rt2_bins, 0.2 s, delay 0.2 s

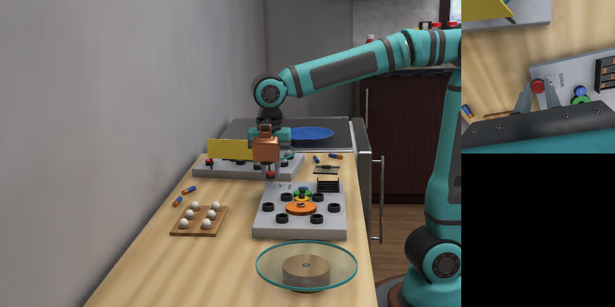R 496 177 927, 1 -1 -100, -99 -14 -1, 24. Camera 142 1534 1392, 31 -91 -28, -95 -31 -6

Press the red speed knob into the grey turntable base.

0 127 128 127 128 128 128 255
